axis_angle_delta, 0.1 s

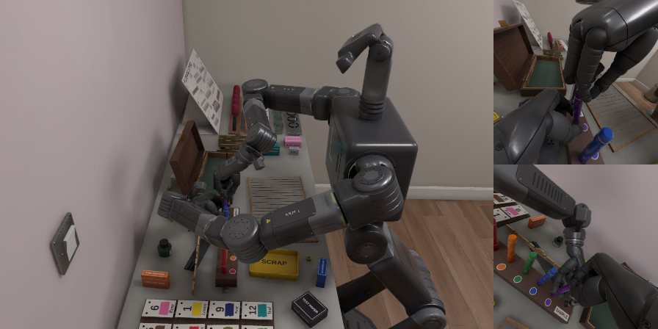R 383 -60 152, 0 0 -100, 99 12 0, 0, tips 13 40 123, 17 52 123, 7 44 76, -10 40 68, -21 40 61. L 385 -62 71, -74 -1 -67, -1 100 0, 0, tips 16 -36 124, 16 -57 126, 6 -45 63, -10 -43 56, -22 -42 51. Base. Camera 310 999 980, 1 -83 -56, -100 -2 2

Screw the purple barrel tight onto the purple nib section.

right position: 0.1 -0.1 0.0; rotation: -0.60 0.04 -0.80 0.1; gripper: 0.7; thumb: 0.3 -1.0 0.1; index: -0.2 1.3 0.2; middle: 0.0 0.0 0.0; little: 0.0 0.0 0.0
left position: 0.1 0.1 0.0; rotation: 0.78 -0.33 0.53 0.1; thumb: 0.0 -0.8 -0.2; index: 0.2 1.2 -0.4; middle: 0.0 0.0 0.0; ring: 0.0 0.1 0.0; little: 0.0 0.0 0.0
base: 0.0 0.0 0.0
